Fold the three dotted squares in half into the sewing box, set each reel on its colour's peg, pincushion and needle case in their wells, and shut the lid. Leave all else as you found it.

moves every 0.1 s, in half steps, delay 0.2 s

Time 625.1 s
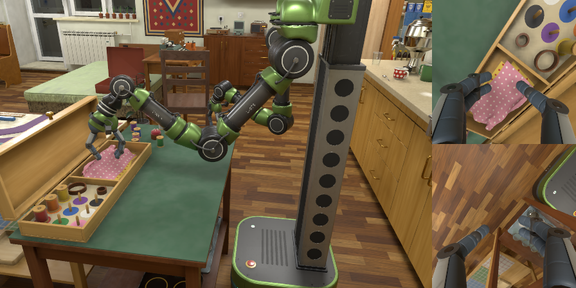C524 R499662672500600500557500418050t500466646i512532647m488533647e578633612 L413619497500600500407500462041t500529645i512471647m488471647e501614506

L545502611500524500500
L546502617502526498500
L548504623502528498500
L549504625502530500500
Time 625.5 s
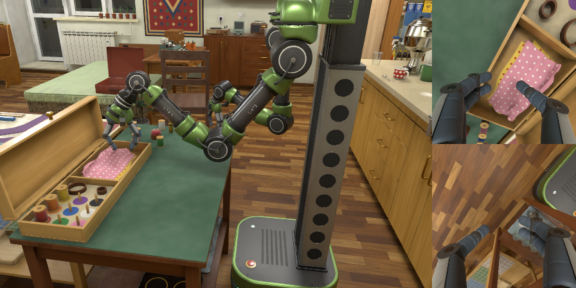C524 R499662672500600500557500418050t500466646i512532647m488533647e578633612 L420619513499600499404499472041t500529645i512471647m488471647e505617512

L547506627500530500500
L547508625500530500500
L544508623502530500500
L544510619502530500500
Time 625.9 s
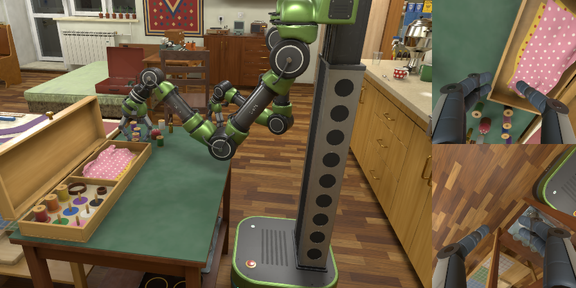C524 R499662672500600500557500418050t500466646i512532647m488533647e578633612 L428620537500600499400500491041t500529645i512471647m488471647e511620521

L541510612502528500500
L536512604500526500500
L532512591502522500500
L526512579502520500500
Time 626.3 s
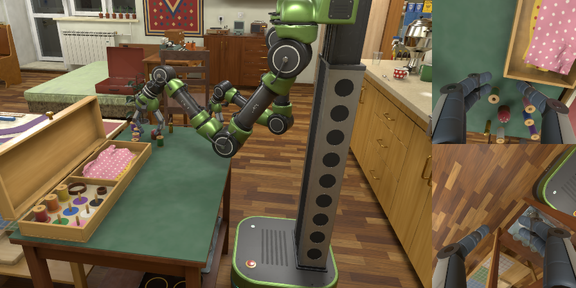C524 R499662672500600500557500418050t500466646i512532647m488533647e578633612 L435622555500600499400500506041t500529645i512471647m488471647e514620526

L520514562502514500500
L514514547500510500500
L510518533
L507522521
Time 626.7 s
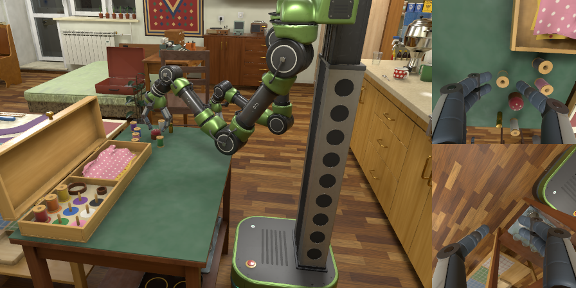C524 R499662672500600500557500418050t500466646i512532647m488533647e578633612 L439624570500600500402500518041t500529645i512471647m488471647e516620531

L504526514
L501528508
L501532504
L500534502
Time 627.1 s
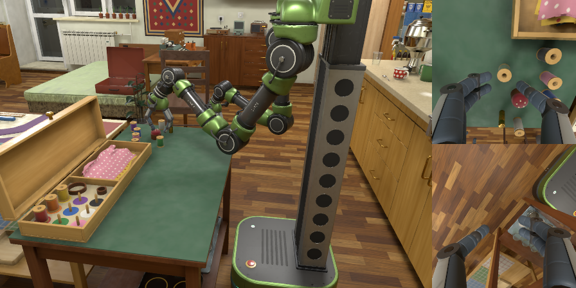C524 R499662672500600500557500418050t500466646i512532647m488533647e578633612 L440629575500600499402500521041t500529645i512471647m488471647e518621532

L502536500
L502534500
L502530500
L502524500
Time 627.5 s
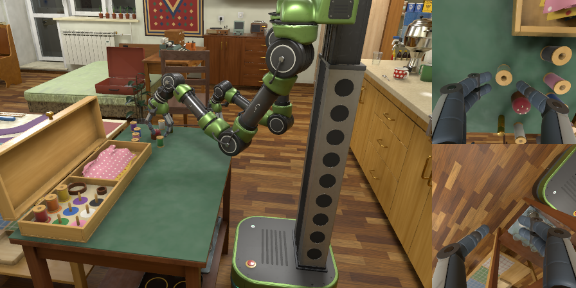C524 R499662672500600500557500418050t500466646i512532647m488533647e578633612 L440635575500600499402500520041t500529645i512471647m488471647e520622531

L502516498
hold
hold
hold
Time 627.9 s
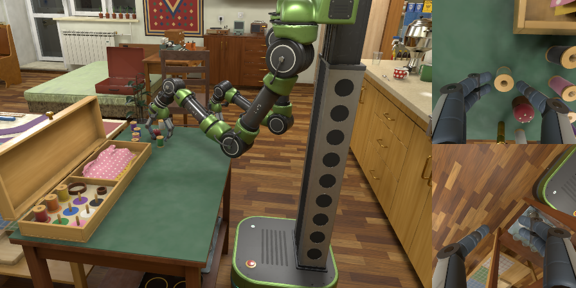C524 R499662672500600500557500418050t500466646i512533647m488533647e578633612 L440639575500600499402500520041t500529645i512471647m488471647e521623530

hold
hold
hold
L499500496
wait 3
Lt500497500i500504500m500504500
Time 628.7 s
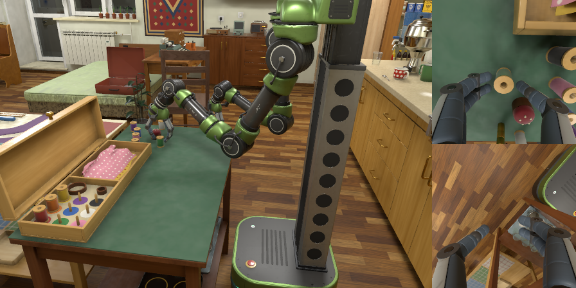C524 R499662672500600500557500418050t500466646i512532647m488533647e578633612 L440639575500600500402500520041t500529645i512471647m488471647e522623530

Lt500496500i500505500m500505500
Lt500496500i500505500
Lt500496500i500505500m500505500
Lt500496500i500505500m500505500
Lt500496500i500505500m500505500
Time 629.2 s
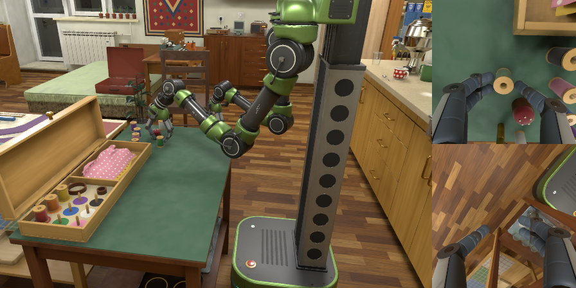C524 R499662672500600500557500418050t500466646i512532647m488533647e578633612 L440639575500600500402500520033t500526645i512476647m488476646e522623530

Lt500496500i500505500m500505500
Lt500501500i500500499m500505500
Lt500500501i500501500m500501500
Lt500496499i500504499m500502499
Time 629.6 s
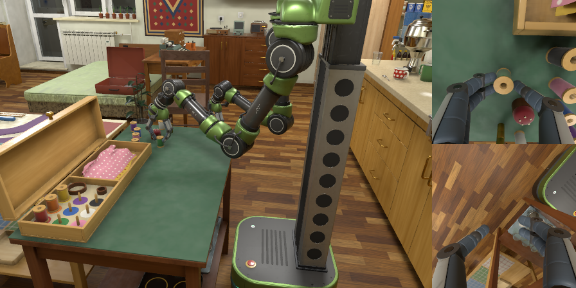C524 R499662672500600500557500418050t500466646i512532647m488533647e578633612 L440639575500600500402500520026t500523645i512479647m488480647e522623530

Lt500491497i500507498m500504498
hold
Li500507498m500505499
Lt500493498i500508498
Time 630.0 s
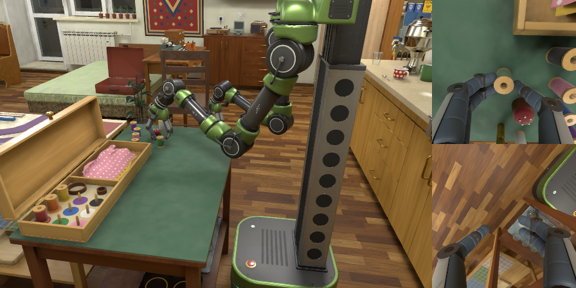C524 R499662672500600500557500418050t500466646i512532647m488533647e578633612 L440639575500600500402500520024t500522645i512480647m488482646e522623530

hold
hold
L502484498
L502470498
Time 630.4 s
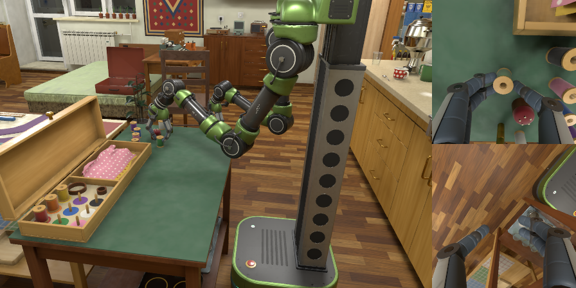C524 R499662672500600500557500418050t500466646i512532647m488533647e578633612 L440639575500600500402500520023t500521645i512480647m488482647e522623530

L504454497
L504448497
L503446496
L503450494
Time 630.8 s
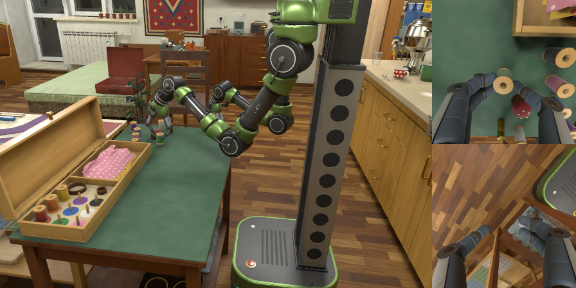C524 R499662672500600500557500418050t500466646i512532647m488533647e578633612 L440634575500600500402500520023t500521645i512480647m488482647e520622531

L500458488500498500500
L497466478500496500500
L493470461500492500500
L489474443500488498500
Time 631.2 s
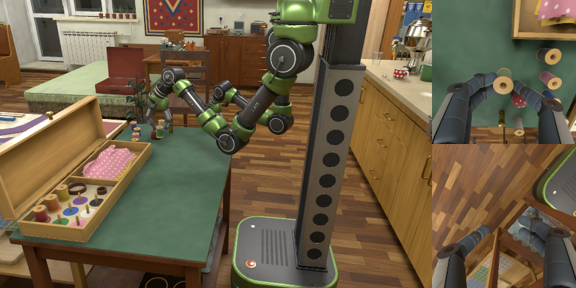C524 R499662672500600500557500418050t500466646i512532647m488533647e578633612 L440626574500600500402500520023t500521645i512480647m488482647e518621532

L484476423500482498500
L480476408500478500500
L478478392500474500500
L475478382500474500500
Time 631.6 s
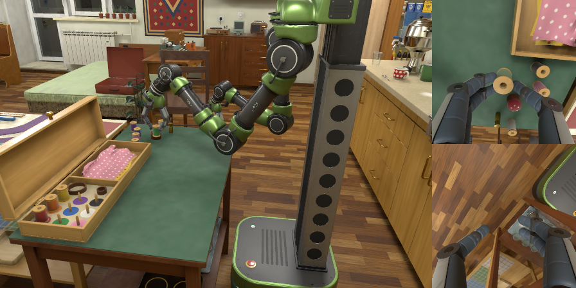C524 R499662672500600500557500418050t500466646i512532647m488533647e578633612 L438622564500600500401500512023t500521645i512480647m488482647e515620530

L474480374500472500500
L471482369500470500500
L468484365498468500500
L468486361498468500500
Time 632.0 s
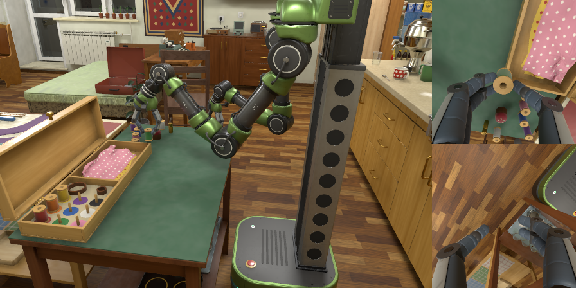C524 R499662672500600500557500418050t500466646i512532647m488533647e578633612 L433618542500600500400500494023t500521645i512480647m488482647e511620522

L468488363498470500500
L468490367500472500500
L467492373500474500500
L468494379498476500500
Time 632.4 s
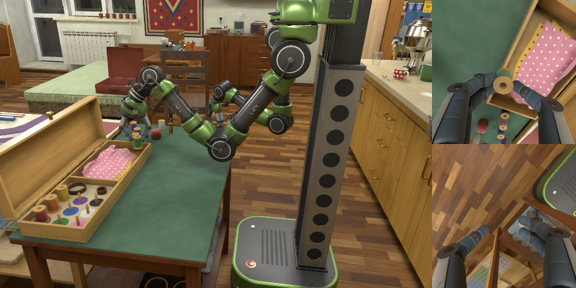C524 R499662672500600500557500418050t500466646i512532647m488533647e578633612 L428617521500600500402500478023t500521645i512480647m488482647e508619516

L469496385498476500500
L469496389498478502500
L465498388498478502500
L463500384498478502500
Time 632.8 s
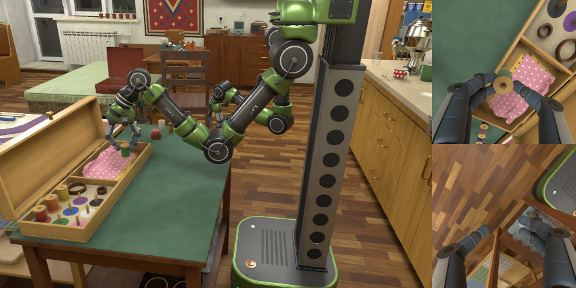C524 R499662672500600500557500418050t500466646i512532647m488533647e578633612 L422616501501600500407501465023t500521645i512480647m488482647e504617507

L458500380498478500500
L458502380500478500500i500509497m500506498
L456502381500480500500t500492498i500510497
L456502381500480502500t500490497m500507497
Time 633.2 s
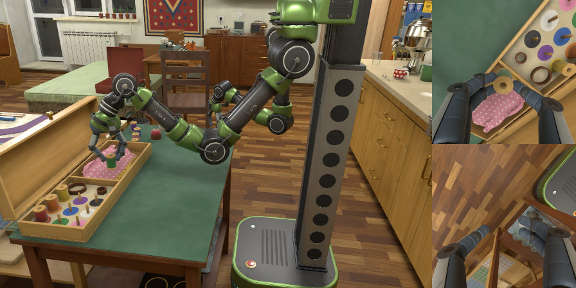C524 R499662672500600500557500418050t500466646i512532647m488533647e578633612 L415616481501600500412500453023t500521645i512480647m488482647e499613500

L454502383498480502500
L455502389498480502500
L456502397498482502500i500510497m500506498
L459502402498484502500
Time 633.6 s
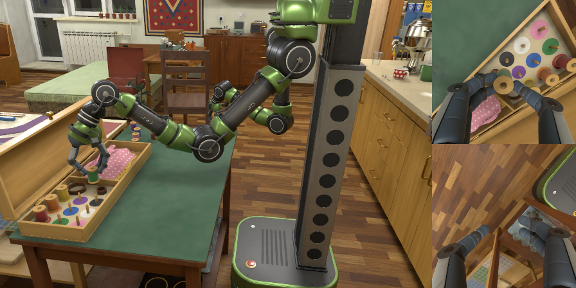C524 R499662672500600500557501418050t500466646i512532647m488533647e578633612 L406617459501600500419501441023t500521645i512480647m488483646e492605488

L462504412498488500500
L466504422498490500500
L470504437498492502500
L473504449
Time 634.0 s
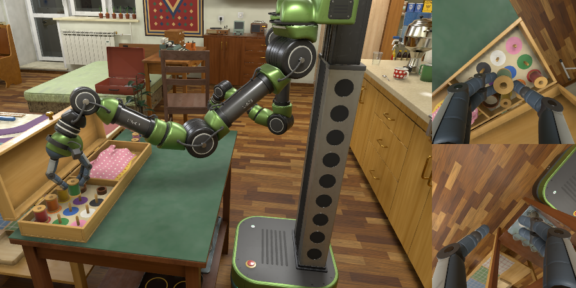C524 R499662672500600500557501418050t500466646i512532647m488533647e578633612 L399618443501600500424501435023t500521645i512480647m488483646e487596481

L479508460
L482512470t500492498i500509498m500505499
L487516477500498500500t500494499i500508498m500503499
L490518485
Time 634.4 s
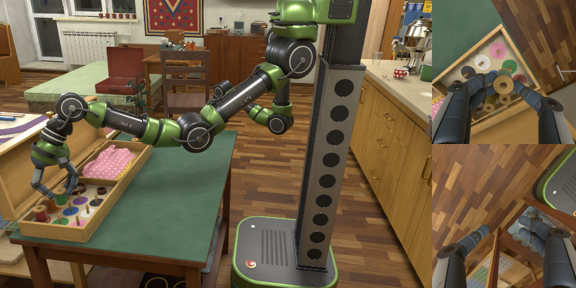C524 R499662672500600500557501418050t500466646i512532647m488533647e578633612 L395619436500600500426500433023t500521645i512480647m488483646e485592478

L493518493t500493498
L498518498
L500512500
L502506502
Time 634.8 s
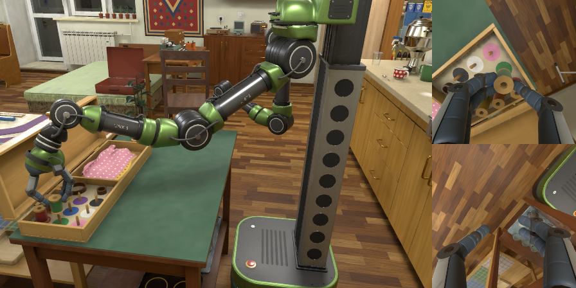C524 R499662671500600500557501418050t500466646i512532647m488533647e578633612 L393623433501600500426501433023t500522645i512480647m488483646e483589476

hold
hold
hold
hold
hold
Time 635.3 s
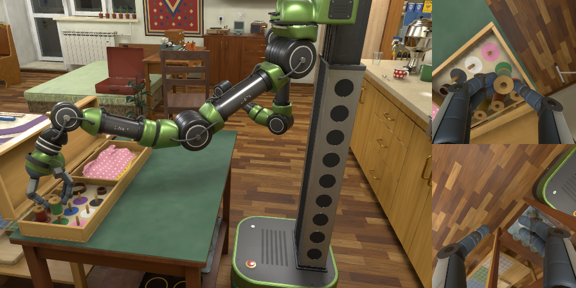C524 R499662672500600500557501418050t500466646i512532647m488533647e578633612 L393624433500600500426500433023t500522645i512480647m488483646e484589476

L504496503
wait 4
L500502502
L502508502
L502514502
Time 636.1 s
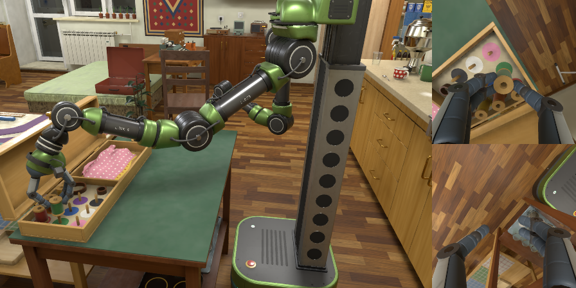C524 R499662672500600500557501418050t500466646i512533647m488533647e578633612 L393624433500600500426500433023t500522645i512480647m488483646e484590476

L502520500
L502522500
L502524500
L502522500
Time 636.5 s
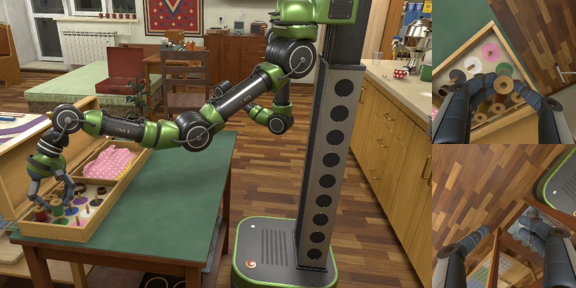C524 R499662672500600500557501418050t500466646i512532647m488533647e578633612 L393627433501600500426500433023t500522645i512480647m488483646e484590477

L502522502
L502518502
L502514502
L502508502
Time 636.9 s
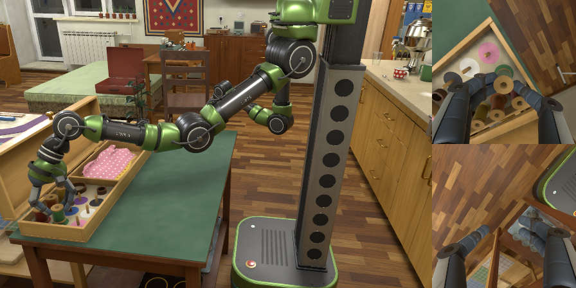C524 R499662672500600500557501418050t500466646i512532647m488533647e578633612 L393631433501600500426500433023t500522645i512480647m488483646e485591477

hold
hold
Lt500495498i500506498m500503499
Lt500498500i500502500m500501500
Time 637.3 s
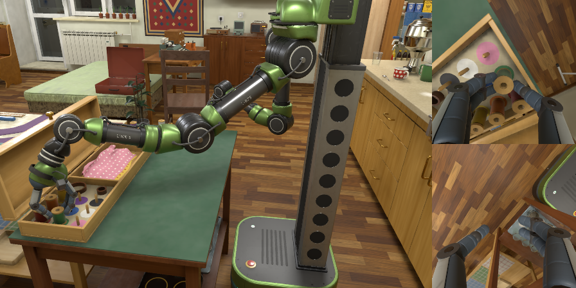C524 R499662672500600500557501418050t500466646i512532647m488533647e578633612 L393633433500600500426500433023t500522645i512480647m488483646e485592477

Lt500501500i500499500m500499500
Lt500502500i500498500m500497500
Lt500503500i500496500m500496500
L502498500t500504500i500496500m500495500
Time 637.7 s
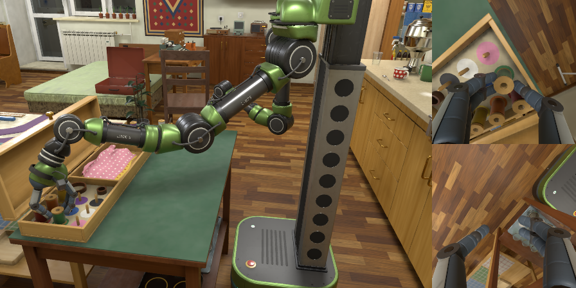C524 R499662672500600500557501418050t500466646i512533647m488533647e578633612 L393633433500600500426500433025t500523645i512480647m488482646e485592477

Li500495500m500495500
Lt500501500i500497500m500496500
Lm500497500
hold
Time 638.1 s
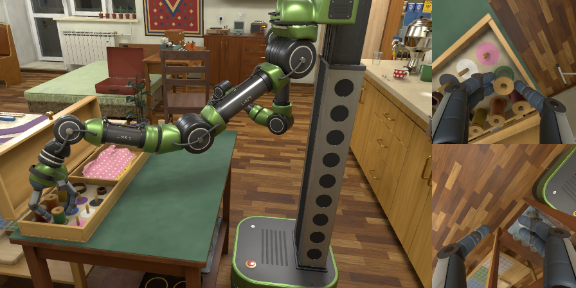C524 R499662672500600500557501418050t500466646i512532647m488533647e578633612 L393633433500600500426500433035t500527645i512474647m488476646e485592477

hold
L502482502t500501500
L502468502
L504454501
L504454503
L507462509500502500500
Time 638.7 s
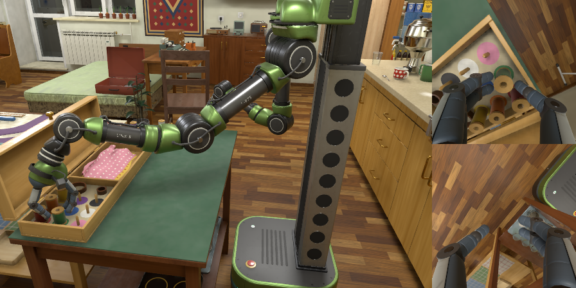C524 R499662671500600500557501418050t500466646i512532647m488533647e578633612 L393630433500600500426500433036t500527645i512474647m488475646e485591477

L509472519500504500500
L513480537500506500500
L515484553500508500500m500499500
L521486570500510500500
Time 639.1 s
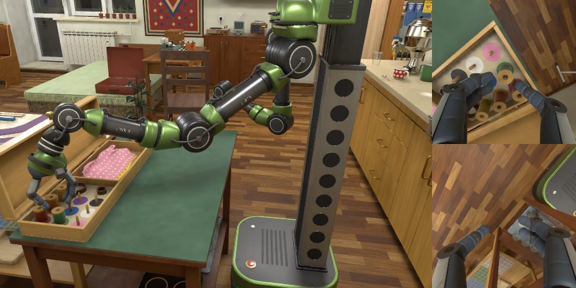C524 R499662671500600500557501418050t500466646i512532647m488533647e578633612 L394624435500600500425500434036t500528645i512474647m488475646e485592478

L523486584500514500500
L527488599500516500500
L528488609500518500500t500501500i500499499m500499500
L532488621502520500500
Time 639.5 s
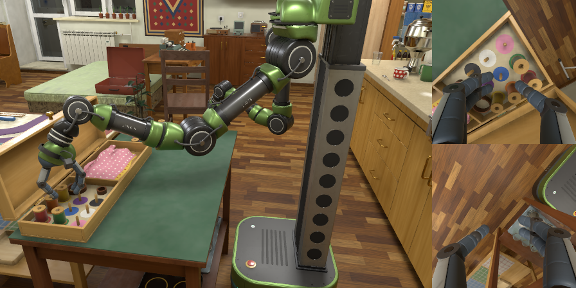C524 R499662672500600500557501418050t500466646i512532647m488533647e578633612 L397623445500600500422500438037t500528645i512474647m488474646e487597482

L533488627502520500500
L533490633502522498500i500499500
L532492637500522498500
L532494639500522498500
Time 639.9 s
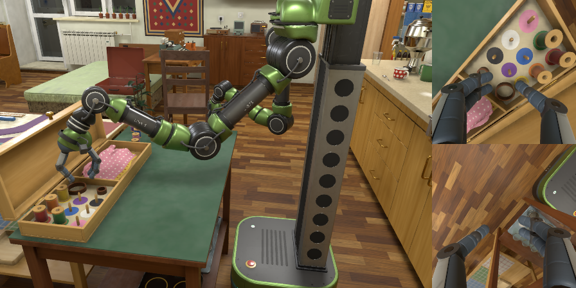C524 R499662672500600500557501418050t500466646i512532647m488533647e578633612 L402621467499600500415499448038t500528645i512473646m488473646e493606493

L532494639500522500500m500499500
L530494637502522500500
L528496634502522500500
L525496628502522498500
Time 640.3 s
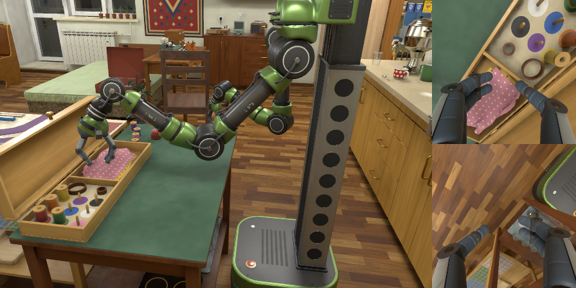C524 R499662672500600500557501418050t500466646i512532647m488533647e578633612 L406620487500600499409499458038t500528645i512473646m488473646e496610501

L522498620500522500500
L517498617500520500500
L515498615502520500500
L512500620502520500500
